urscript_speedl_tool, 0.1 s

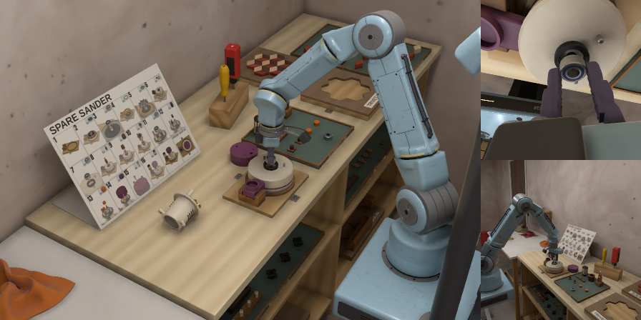R 74 1026 1394, 0 100 1, 5 -1 100, 26. Base. Camera 1948, -1 60 80, 100 1 0

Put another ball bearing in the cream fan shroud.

speedl(in_tool([0.001, -0.003, 0.012, 0.00, 0.00, 0.00]), a=5)
rq_move(255)
set_base([0.000, 0.000, 0.00])
